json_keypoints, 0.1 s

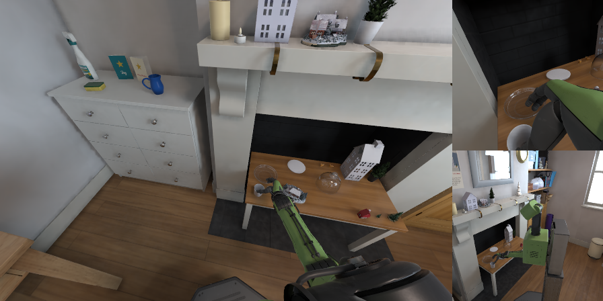R 557 -345 102, 61 37 -70, 52 -86 0, 80, tips 15 -1 124, 24 94 125, 7 94 125, -10 40 66. Base. Head -14 45. Camera 129 -20 871, 69 -17 -70, -25 -97 0
{"arm": {"points": [483.8, -389.4, 186.8, 530.9, -302.7, 102.2, 582.5, -388.2, 102.2], "thumb": [15.0, -0.6, 124.3], "index": [23.9, 94.2, 125.1], "middle": [6.7, 94.3, 125.5], "ring": [-9.8, 40.2, 65.6]}, "base": [0.0, 0.0, 0.000], "head": [-0.249, 0.781]}

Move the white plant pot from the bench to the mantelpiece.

{"arm": {"points": [483.5, -389.2, 175.0, 530.9, -302.7, 90.4, 582.2, -388.5, 90.5], "thumb": [15.1, -0.3, 125.0], "index": [23.9, 94.1, 124.8], "middle": [6.6, 94.5, 125.5], "ring": [-9.9, 40.7, 65.6]}, "head": [-0.248, 0.779]}
